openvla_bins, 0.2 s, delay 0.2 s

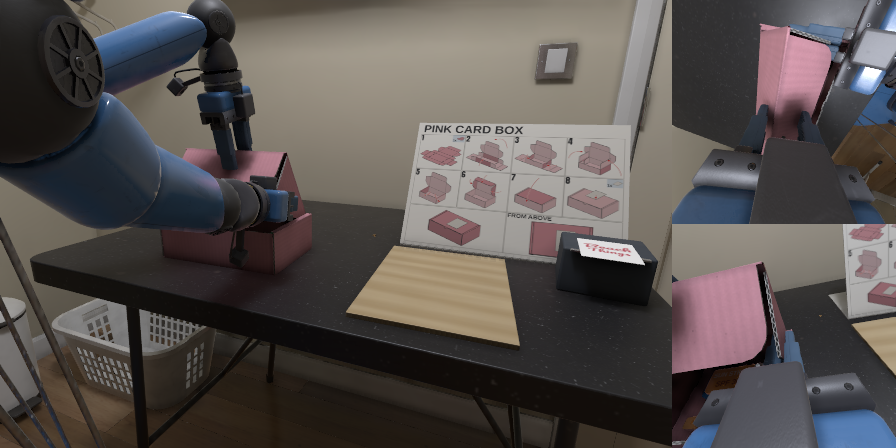R -89 -39 708, 34 -7 94, 94 11 -33, 6. L -185 -124 703, 7 88 46, -34 46 -82, 44. Base. Camera 259, 1 -97 -26

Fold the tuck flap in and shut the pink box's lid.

128 128 128 127 127 128 71 129 130 131 121 129 130 101 128 128 128
